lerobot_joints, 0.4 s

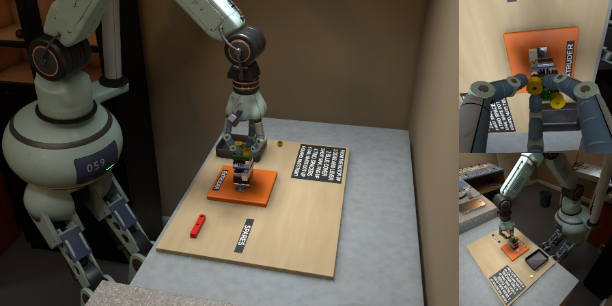R joints -15 27 98 -3 46 -152, 477 130 136, 0 0 -100, -98 20 0, 22, tips 0 -20 148, 16 9 146, -16 9 146. Torso joints 251. Base. Camera 1110 -698 717, -56 67 -49, 78 63 -3
{"j1.pos": -14.9, "j2.pos": 26.5, "j3.pos": 98.2, "j4.pos": -3.4, "j5.pos": 46.4, "j6.pos": -151.6, "grip.pos": 16, "thumb_x.pos": 0.0, "thumb_y.pos": -20.4, "thumb_z.pos": 147.6, "index_x.pos": 16.4, "index_y.pos": 8.9, "index_z.pos": 146.5, "middle_x.pos": -16.1, "middle_y.pos": 9.5, "middle_z.pos": 146.4, "t1.pos": 250.9, "forward.pos": 0.0, "left.pos": 0.0, "turn_left.pos": 0.0}

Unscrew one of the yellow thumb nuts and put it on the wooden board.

{"j1.pos": -15.0, "j2.pos": 26.6, "j3.pos": 98.0, "j4.pos": -3.5, "j5.pos": 46.7, "j6.pos": -101.2, "grip.pos": 18, "thumb_x.pos": 0.0, "thumb_y.pos": -21.6, "thumb_z.pos": 147.3, "index_x.pos": 17.8, "index_y.pos": 10.0, "index_z.pos": 146.2, "middle_x.pos": -17.8, "middle_y.pos": 10.2, "middle_z.pos": 146.4, "t1.pos": 250.9, "forward.pos": 0.0, "left.pos": 0.0, "turn_left.pos": 0.0}
